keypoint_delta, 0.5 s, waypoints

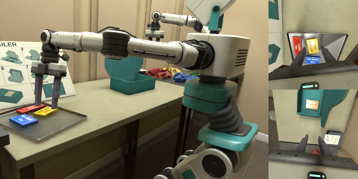R 140 123 1437, 0 100 0, -74 0 68, 46. L -329 290 749, -5 98 -17, 96 0 -28, 66. Base. Camera 334, 2 26 97, 100 -8 0

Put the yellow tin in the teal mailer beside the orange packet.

R500500500 L501523500495501502504500499 B500500500
